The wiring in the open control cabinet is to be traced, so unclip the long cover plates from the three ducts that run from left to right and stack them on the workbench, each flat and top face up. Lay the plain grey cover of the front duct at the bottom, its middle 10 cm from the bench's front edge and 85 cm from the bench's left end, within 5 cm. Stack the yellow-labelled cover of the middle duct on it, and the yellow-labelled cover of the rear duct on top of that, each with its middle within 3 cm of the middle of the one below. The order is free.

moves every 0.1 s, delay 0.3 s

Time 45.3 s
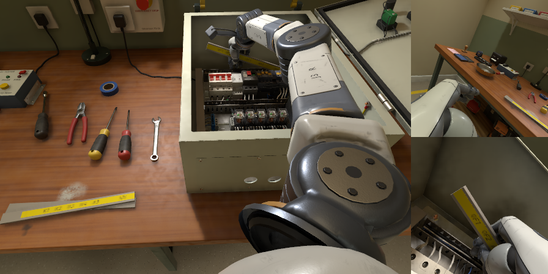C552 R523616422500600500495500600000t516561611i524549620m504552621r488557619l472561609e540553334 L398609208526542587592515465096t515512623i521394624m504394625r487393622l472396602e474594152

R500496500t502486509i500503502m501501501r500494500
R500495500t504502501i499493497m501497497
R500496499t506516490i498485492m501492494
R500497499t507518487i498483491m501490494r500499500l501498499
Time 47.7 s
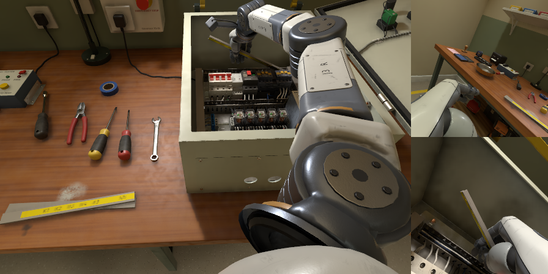C552 R523610421500600500495500600000t513561616i521551623m503550625r488551622l472553609e543550333 L398609208526542587592515465096t515512623i521394624m504394625r487393622l472396602e474594152

R507504499
R508504499
R510504498
R510504498
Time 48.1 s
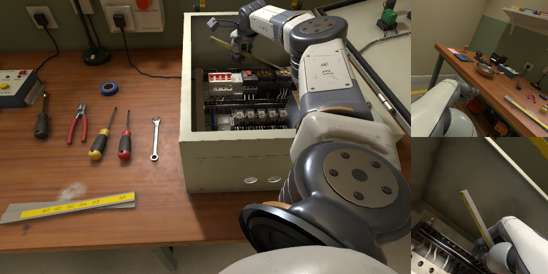C552 R524610421500600500495500600000t513562616i521551623m503550625r488551622l472552609e544550333 L398609208526542587592515465096t515512623i521394624m504394625r487393622l472396602e474594152

R509504499
R509504499
R510504498t504508495i498490495
R509504498t504509495i498489495m501492496
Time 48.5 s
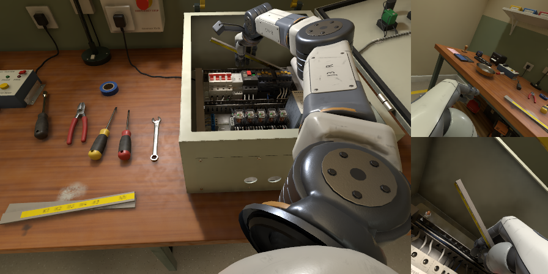C552 R528612420500600500495500600000t514562616i522551623m504550624r488551622l472552609e546550332 L398609208526542587592515465096t515512623i521394624m504394625r487393622l472396602e474594152

R507504499t504510494
R505503499i498489495
R504501499t505512493i498488495m502492496
Rt505512492i498488494
